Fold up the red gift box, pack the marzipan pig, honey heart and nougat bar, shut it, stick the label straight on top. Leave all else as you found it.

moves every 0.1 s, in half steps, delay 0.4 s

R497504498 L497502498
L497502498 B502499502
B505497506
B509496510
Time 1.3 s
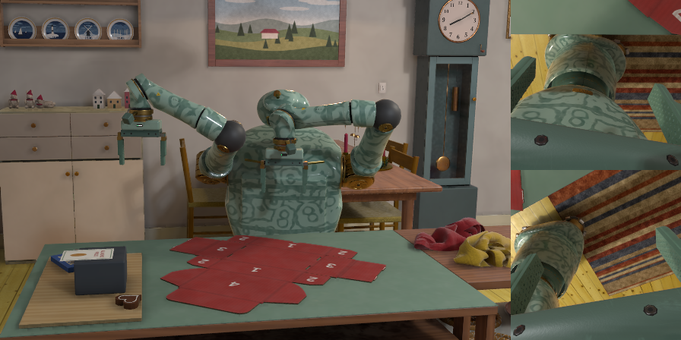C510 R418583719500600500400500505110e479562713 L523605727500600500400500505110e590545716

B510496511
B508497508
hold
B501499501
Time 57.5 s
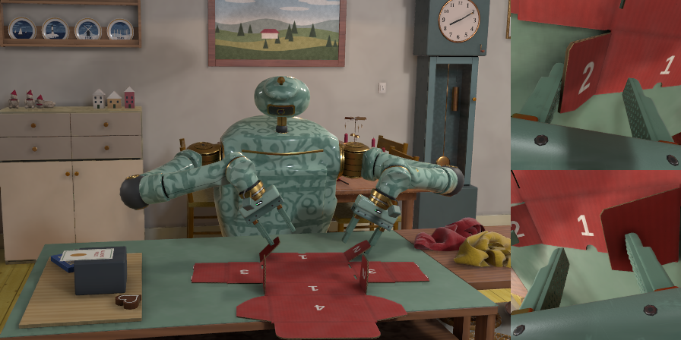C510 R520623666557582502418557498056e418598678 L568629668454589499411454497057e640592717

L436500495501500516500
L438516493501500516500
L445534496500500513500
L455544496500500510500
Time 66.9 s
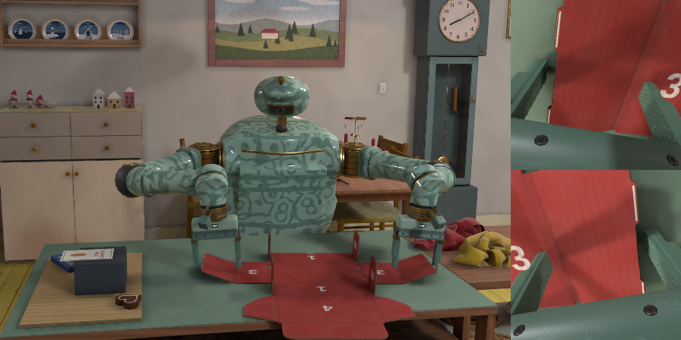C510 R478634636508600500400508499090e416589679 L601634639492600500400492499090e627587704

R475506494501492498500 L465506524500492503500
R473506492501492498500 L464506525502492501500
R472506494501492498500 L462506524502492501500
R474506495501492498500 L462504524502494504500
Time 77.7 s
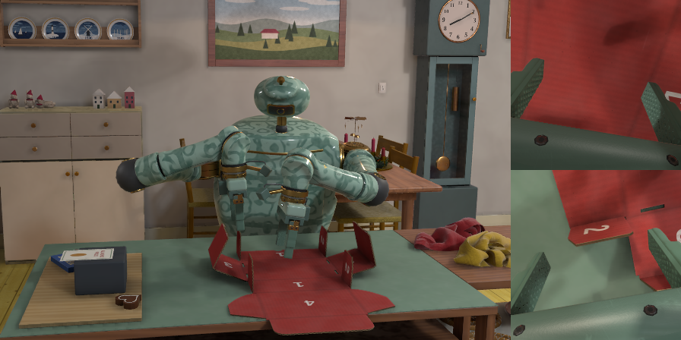C510 R489614669507600501515500401096e416586678 L520625644485599498485500599096e579594686

R501556496 L495546494499500502500
R500552497e516536495 L496538495
R501544496e518530493 L498530496
R500528487 L499530494
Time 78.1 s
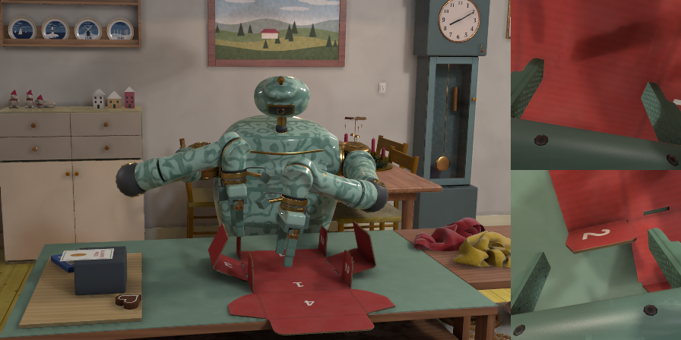C510 R489620669507600501514500401096e416589678 L520632644485599498485500599096e579598687

R500512477
R502502474
R501498476
R502488477
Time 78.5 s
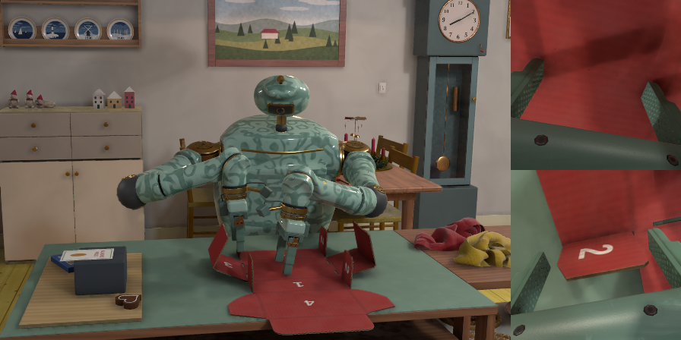C510 R490628669507600501514500401096e416598680 L519636644484599497485500599096e579603688

R502476474
R501470468498500499500
R502468461
R502472454
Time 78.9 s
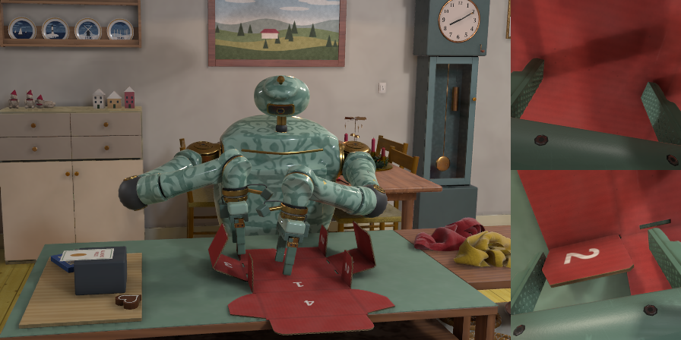C510 R490629665507600502514501401097e417598679 L519636644484599497485500599096e579603687

R503476450
R504482445
R503490442
R506498442495500504500
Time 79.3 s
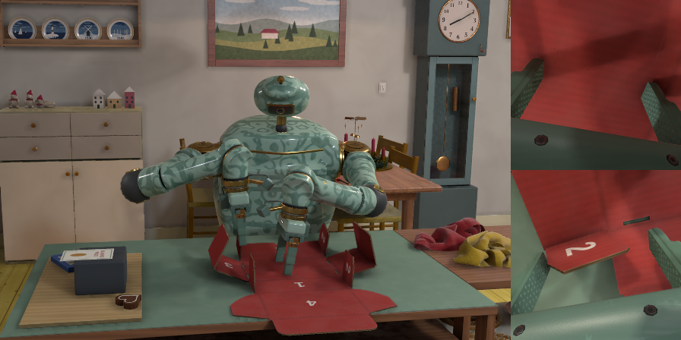C510 R491621660507600502515501401097e419593677 L520636644484599497484500599096e579603687

R506504442495500506500
R507512440494500508500
R506520442494500508500
R504526451495500506500
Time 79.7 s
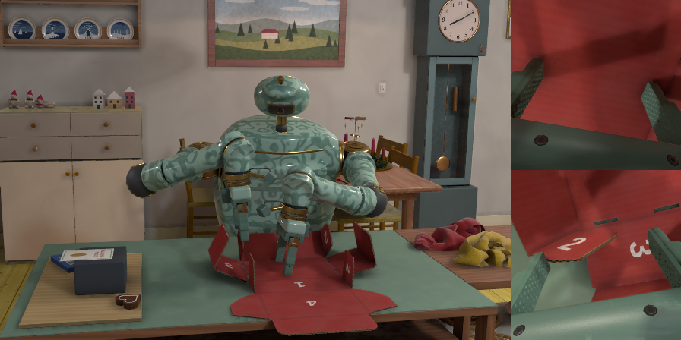C510 R492615650507600503515502401097e423588674 L520636644484599497484500599096e579603687

R502530464
R500526477496502502500
hold
hold
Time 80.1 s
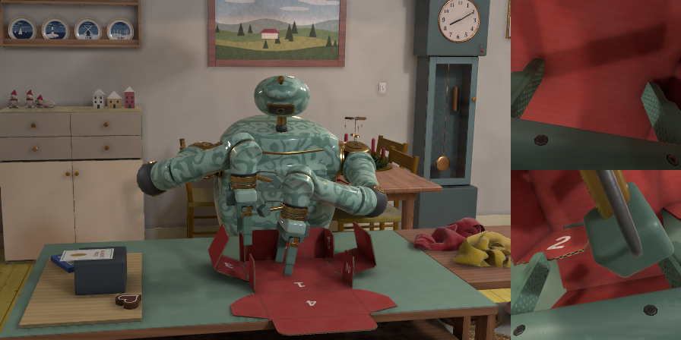C510 R494616640502600502515502401096e431586671 L520636644484599497484500599096e579603687

hold
R495506506497498498500
R495488514
R499468492496498499500
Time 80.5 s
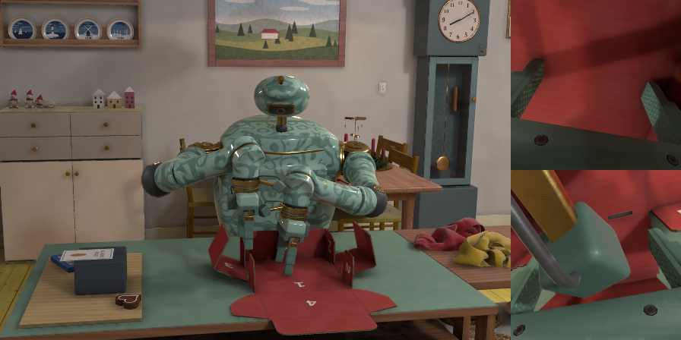C510 R494617637500600502515502401096e434587670 L520636644484599497484500599096e579603687

R504458458494498501500e530446493
R511474423491500496500e546462489
R514494398487500490500
R515506391486500489500
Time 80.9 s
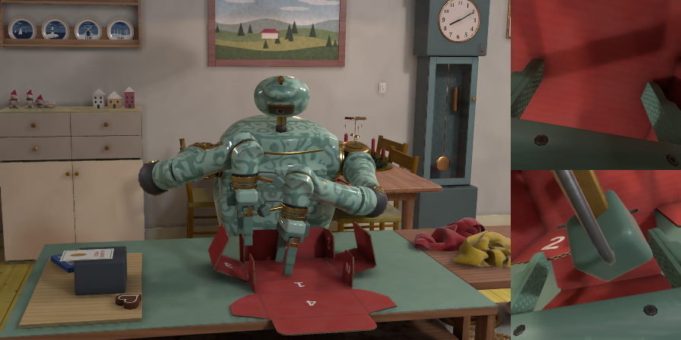C510 R494615639501600502515501401096e432586671 L520636644484599497484500599096e579603687

R515518396484500491500
R510542427488500493500
R503566460
R500576480497502498500
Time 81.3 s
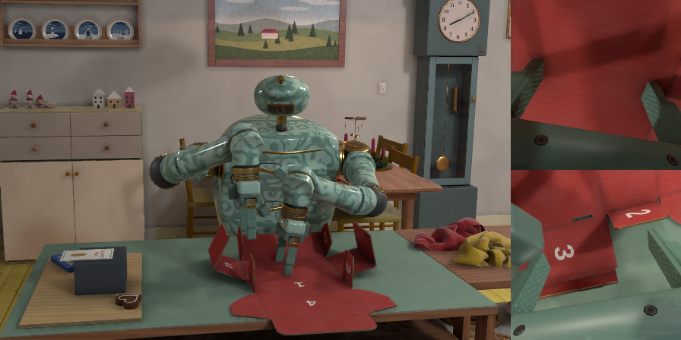C510 R497608622505600494516494402096e440581669 L520636644484599497484500599096e579603688

R500578490
R498572496
R500560497
R498536503
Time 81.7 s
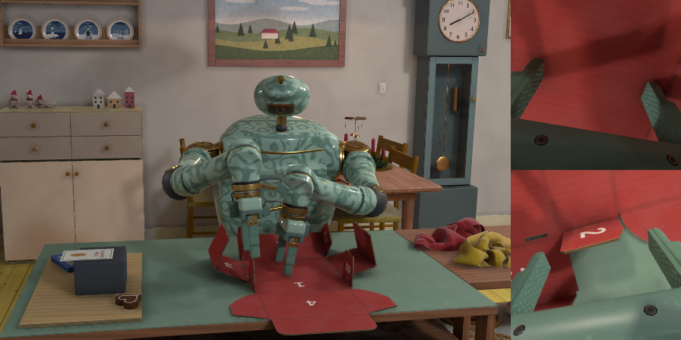C510 R498618610509599488515487402096e448588667 L520636644484599497484500599096e579603688

R496516512
R495506514
R495504514503500500500
R496496512507498500500
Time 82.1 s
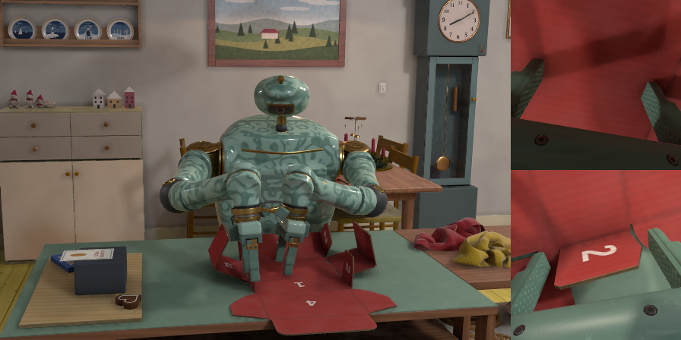C510 R498630610509599487515486402096e447597668 L520636644484599497484500599096e579603688

R496486512512498501500
R496474515514498501500
R494468521516498502500
R494470525515498504500
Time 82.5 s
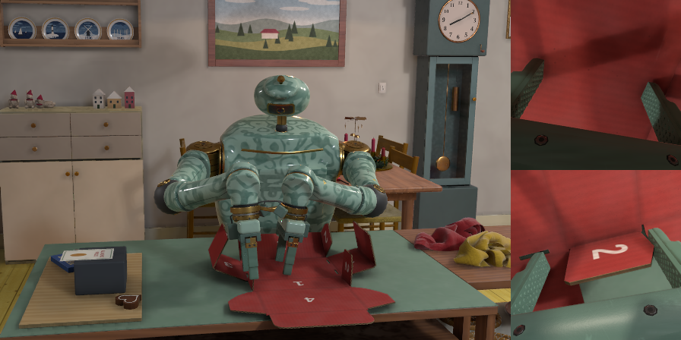C510 R498630614509599487515485402097e443598669 L520636644484599498485500599096e579603688

R494472528513500502500
R496478535510508500500
R498488539507516500500
R502496541507524500500
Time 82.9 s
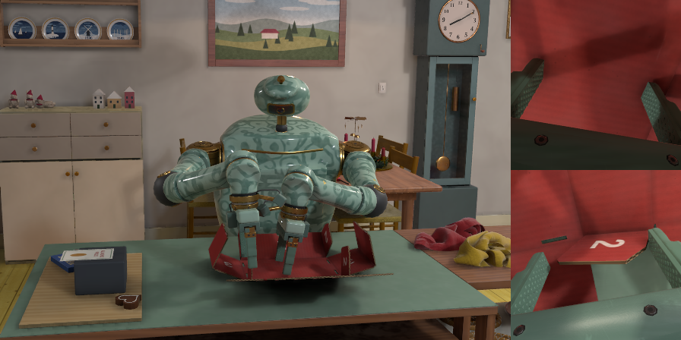C510 R497622619508600496516495401097e443593668 L519636644484599498486500599096e579603688

R504502541508530503500
R503510542508532506500
R503516542505530506500
R499524542505522506500
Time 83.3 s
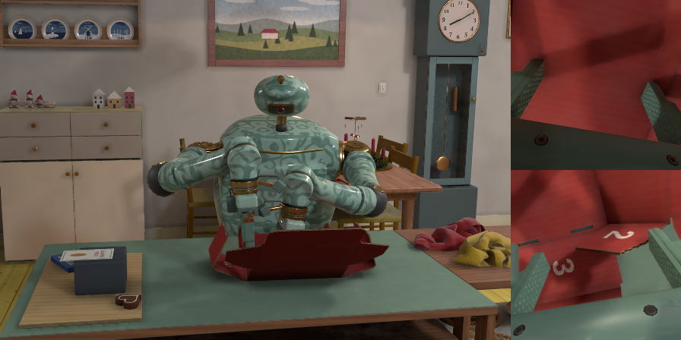C510 R496615627507600498507498400097e438586669 L519636644484599498486500599096e578603688

R497528538506512505500e500492500
R494532528506506505500
R494534515506502502500
R495530504
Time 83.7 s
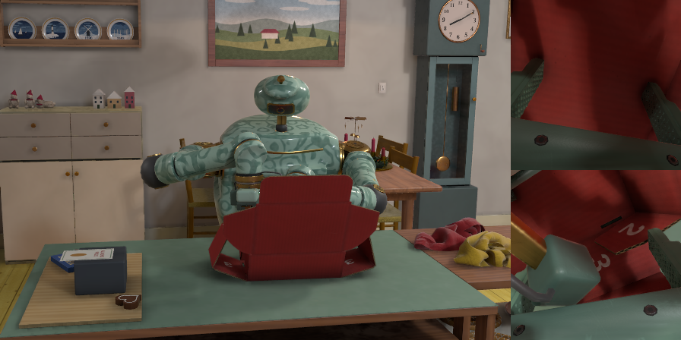C510 R498615637503600497485498401096e434581670 L519636644484599498486500599096e578603688

hold
hold
L500504490
L507478490501496498500
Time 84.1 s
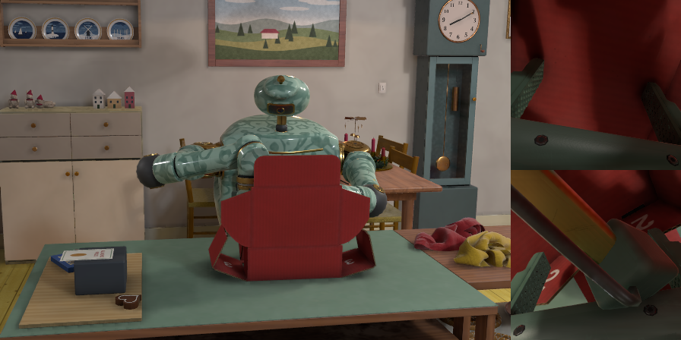C510 R497617644500600497482497402096e431582671 L519636644484599498486500599096e578603688

L525442494500496500500
L542418501
L551416506
L555424514501500498500
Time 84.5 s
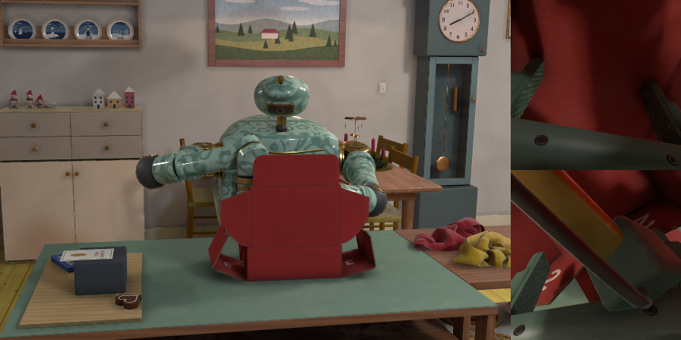C510 R497618644500600497482497402096e431582671 L520636644484599498486500599096e579602687

L560448537502500494500
L562476561503500492500
L559496574504500491500e603484533
L555504579504500491500
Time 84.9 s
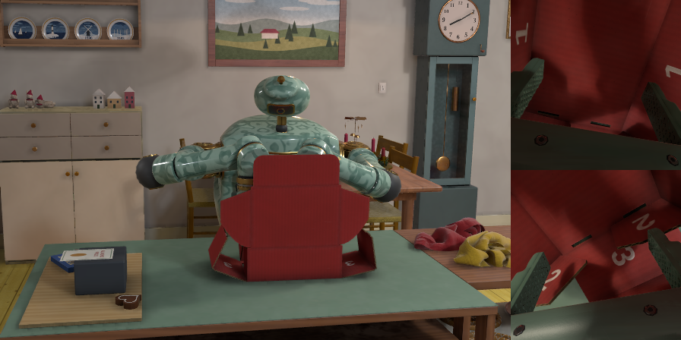C510 R497618643500600496482496402096e431582671 L530617646484599497484501599096e587591686

L547508568504500491500
L536508549
L518506523504502495500
hold
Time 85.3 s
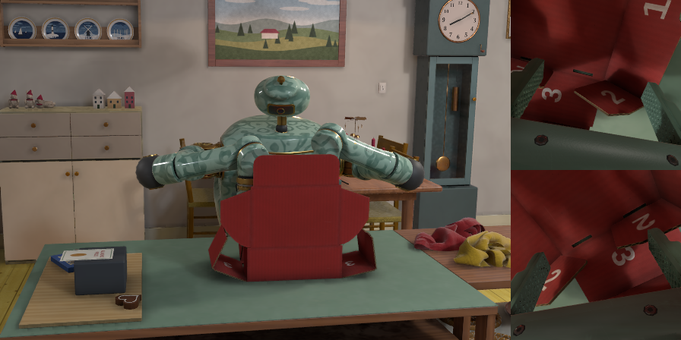C510 R497618643500600496482496402096e430582671 L542611658488599497483501599096e604584690

L496504495503500500500
hold
L499506494502500501480
L499516494501502498500
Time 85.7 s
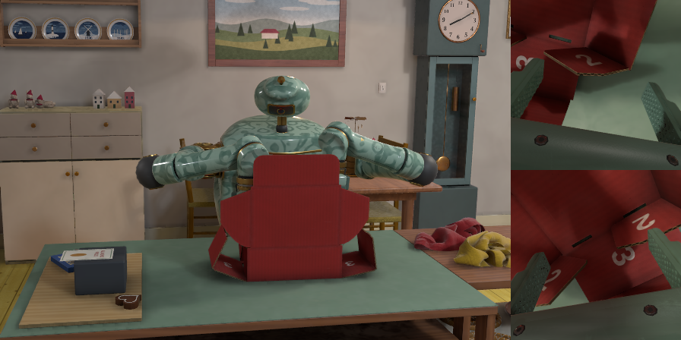C510 R497618643500600496481496402096e430582671 L550612670493600498484501599096e614581695

L499526494501504498500
L499528492
L500526490502504501500
L500522487
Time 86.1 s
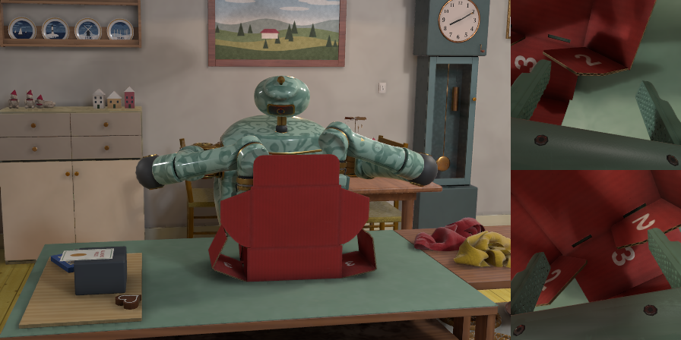C510 R497618643500600496482496402096e430582671 L550612670493600499484500599076e614581695

L499518482500500500500
L498514479
L500512477e516516509
L502502471e512510507
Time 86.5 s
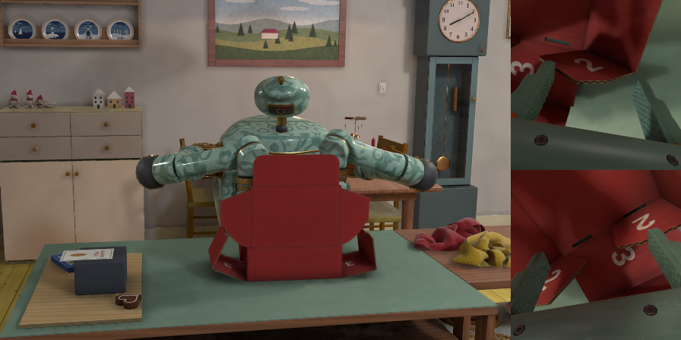C510 R497618643500600496482496402096e430582671 L550617670493600500487500599076e614585695

L502492464
L502490457
L503494452500500497500
L502498451501500496500
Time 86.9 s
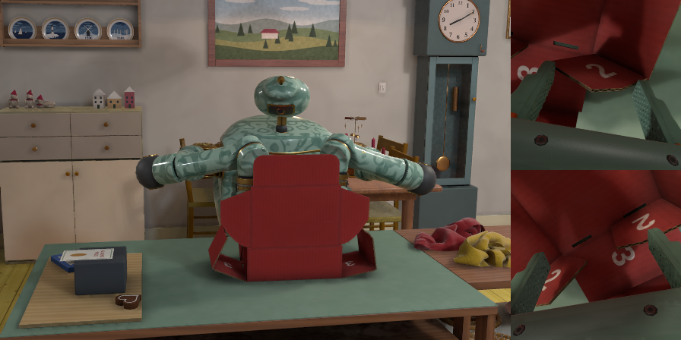C510 R497618643500600496482496402096e430582671 L551619666493600499487500599076e613588694

L502504451500500493500
L503510452500500493500
L503518452500500493500
L503526460
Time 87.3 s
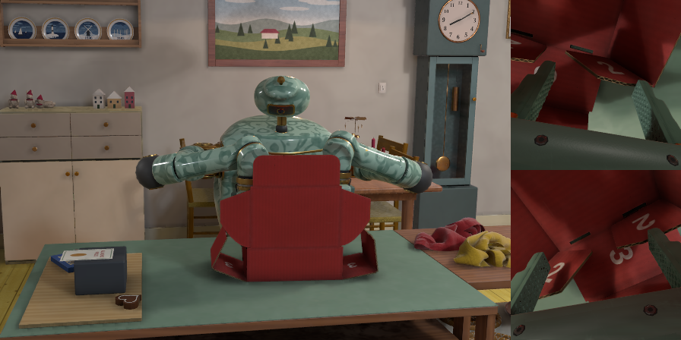C510 R497618643500600496481496402096e430582671 L552616658494600500487499599076e610586693

L502532471498500496500
L500532483
hold
hold
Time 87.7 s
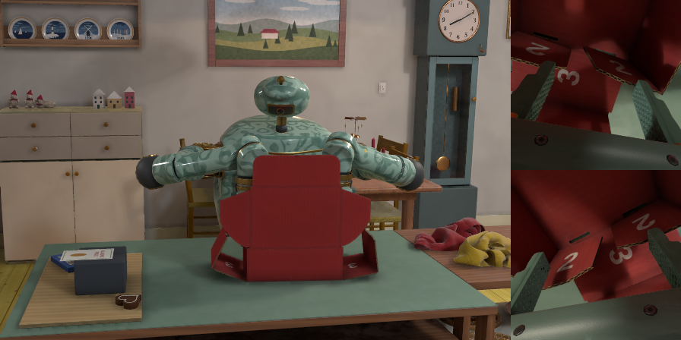C510 R497618643500600496481496402096e430582671 L553616649499600501487499599076e604584690

hold
R500494497510500500514
R500468497
R496448495507508498500
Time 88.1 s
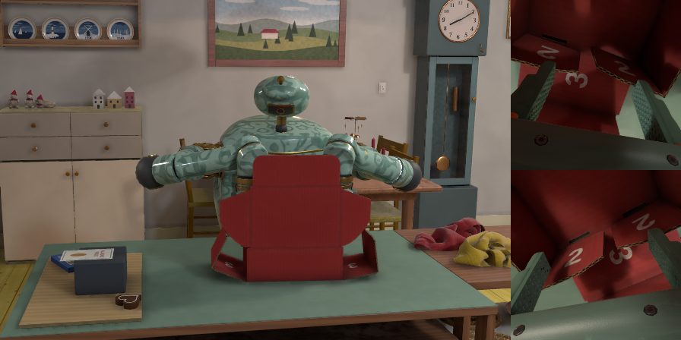C510 R497618643500600496481496402096e430582671 L553617647499600502487498599076e602584689

R493446492505518496500
R491466488505526496500
R491490486505532496500
R489502484506536495500
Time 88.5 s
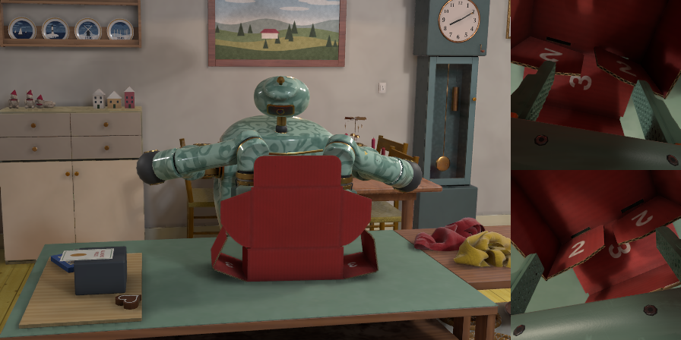C510 R497612643500600499481499402110e431579671 L553617647499600501487498599076e602585689

R489504484505536494500
R489504484504536495500
R489504484504536495500
R491504486504534495500
